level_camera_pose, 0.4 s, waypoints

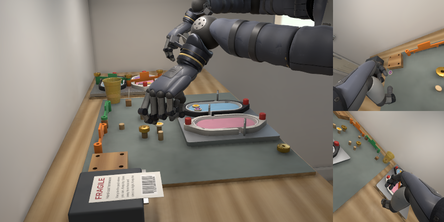R 40 214 1250, 0 100 0, -94 0 -35, 34, tips 15 22 124, 24 71 126, 6 71 125, -10 40 66, -22 39 60. L -13 259 649, -3 100 -3, 82 4 57, 18, tips 16 -24 107, 17 -70 107, 6 -44 74, -10 -40 66, -22 -39 60. Base. Camera 360, -1 33 94, 100 3 0
R510553562500600500406500465034t500500500i500500500m500500500r500500500l500500500 L497565412497600497582504557018t500500500i500500500m500500500r500500500l500500500 B500500500

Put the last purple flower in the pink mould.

Rl500500499 L484566397498600496547505588018l501500499
